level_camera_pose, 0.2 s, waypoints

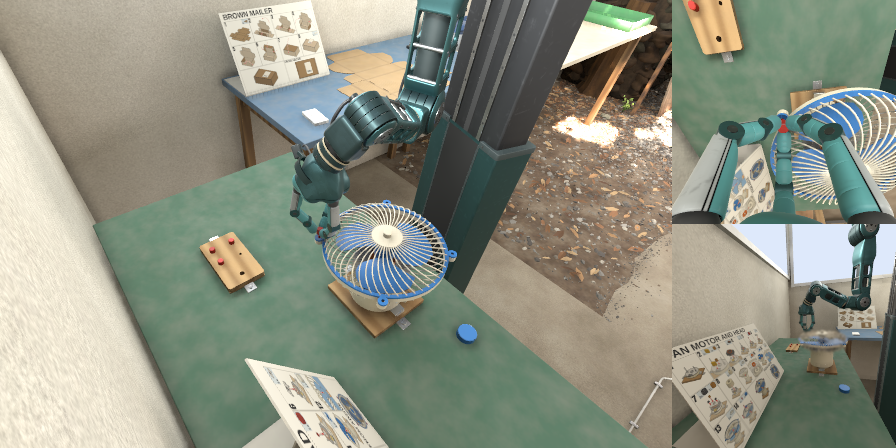R -6 505 515, 0 100 0, 100 0 3, 8, tips 0 -13 152, 10 6 153, -12 7 152. Base. Camera 1479, 3 69 72, 100 -5 0
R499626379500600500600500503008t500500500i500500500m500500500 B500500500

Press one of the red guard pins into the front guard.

R499627379500600500600500503000t500508496i489494494m510492493
